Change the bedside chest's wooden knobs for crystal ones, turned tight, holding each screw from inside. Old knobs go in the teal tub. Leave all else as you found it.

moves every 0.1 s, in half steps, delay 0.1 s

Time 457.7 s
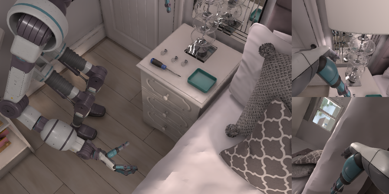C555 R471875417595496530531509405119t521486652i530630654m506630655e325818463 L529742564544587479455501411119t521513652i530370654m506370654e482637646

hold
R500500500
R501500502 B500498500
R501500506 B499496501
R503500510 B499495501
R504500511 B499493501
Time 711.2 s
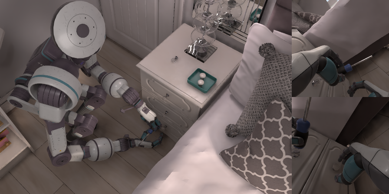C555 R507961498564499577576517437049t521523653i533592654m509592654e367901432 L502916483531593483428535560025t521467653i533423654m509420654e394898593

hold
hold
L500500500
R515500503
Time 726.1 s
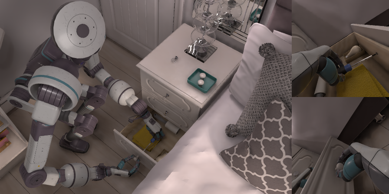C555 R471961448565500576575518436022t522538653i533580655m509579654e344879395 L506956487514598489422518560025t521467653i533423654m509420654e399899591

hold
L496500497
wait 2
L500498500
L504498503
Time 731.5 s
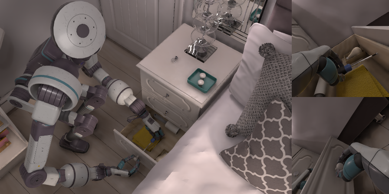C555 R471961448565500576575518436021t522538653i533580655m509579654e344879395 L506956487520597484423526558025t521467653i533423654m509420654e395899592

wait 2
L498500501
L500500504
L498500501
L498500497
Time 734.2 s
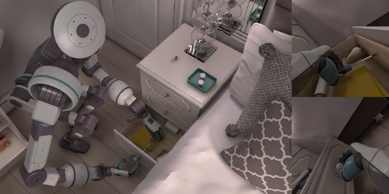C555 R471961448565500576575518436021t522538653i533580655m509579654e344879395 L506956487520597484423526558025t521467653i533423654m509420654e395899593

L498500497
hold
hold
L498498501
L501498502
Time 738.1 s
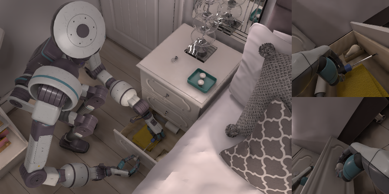C555 R471961448565500576575518436021t522538653i533580655m509579654e344879395 L506956486508599493421510560025t521467653i533423654m509420654e402900589

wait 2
L500500500
L503502501
Rt503535486m499483493 L500502500
L498500497
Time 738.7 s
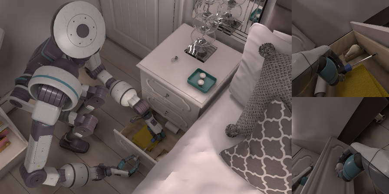C555 R471961448565500576575518436021t522538653i533580655m509579654e344879395 L506956486508599493421510560025t521467653i533423654m509420654e403900589

hold
hold
L496500497
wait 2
L500498500
L501496502
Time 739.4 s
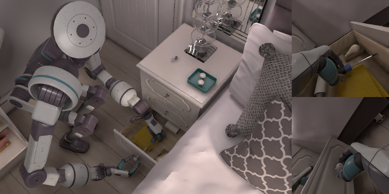C555 R471961448565500576575518436021t522538653i533580655m509579654e344879395 L506956486508599493421510560025t521467653i533423654m509420654e402900589

L500498500
L498498497
hold
hold
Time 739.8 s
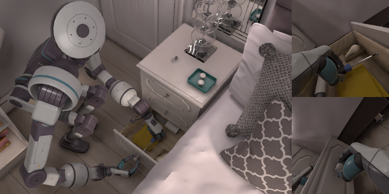C555 R471961448565500576575518436021t522538653i533580655m509579654e344879395 L506956486508599493421510560025t521467653i533423654m509420654e402900589

hold
L498502501
L501502502
L500502500
L496500497
L496500497
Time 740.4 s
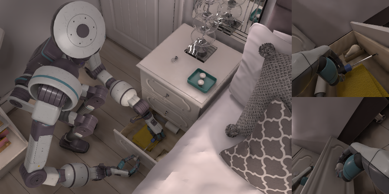C555 R471961448565500576575518436021t522538653i533580655m509579654e344879395 L506956486508599493421510560025t521467653i533423654m509420654e402900589

hold
hold
L501500502
L501502506
L500506509
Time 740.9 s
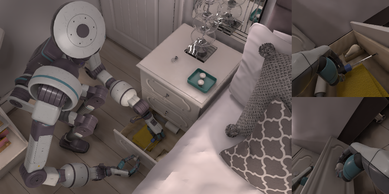C555 R471961448565500576575518436021t522538653i533580655m509579654e344879395 L506957487508599493421511560025t521467653i533423654m509420654e402900589

L496508509
L495510507
L494508506
L496504505
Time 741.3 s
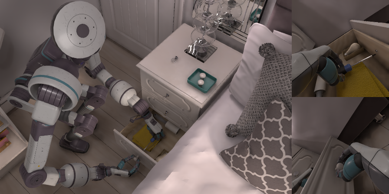C555 R471961448565500576575518436021t522538653i533580655m509579654e344879395 L505958489508599493421510560025t521467653i533423654m509420654e402900590

L498500501
hold
hold
L500500500
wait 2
L502500499
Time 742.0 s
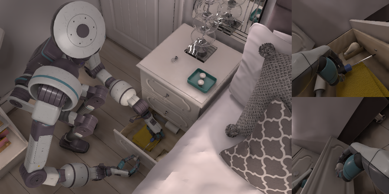C555 R471961448565500576575518436021t522538653i533580655m509579654e344879395 L505959489508599493421510560025t521467653i533423654m509420654e401900591

hold
L500500500
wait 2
L499500498
L498500497
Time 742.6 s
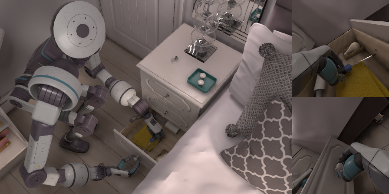C555 R471961448565500576575518436021t522538653i533580655m509579654e344879395 L505959488508599493421510560025t521467653i533423654m509420654e401900590

L497500495
L495500496
L496500497
L496498497
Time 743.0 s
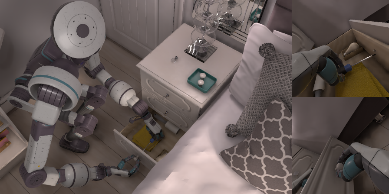C555 R471961448565500576575518436021t522538653i533580655m509579654e344879395 L504959488508599493421510560025t521467653i533423654m509420654e401900590

L498498497
L497500495
L497500495
R500500500 L500500500
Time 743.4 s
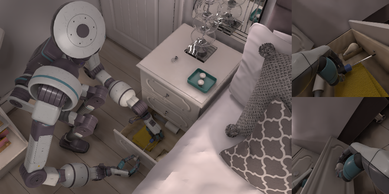C555 R471961448565500576575518436021t522538653i533580655m509579654e344879395 L504959487508599493421510560025t521467653i533423654m509420654e400900589

hold
hold
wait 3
L503498505494502494500
L505498509490502487500
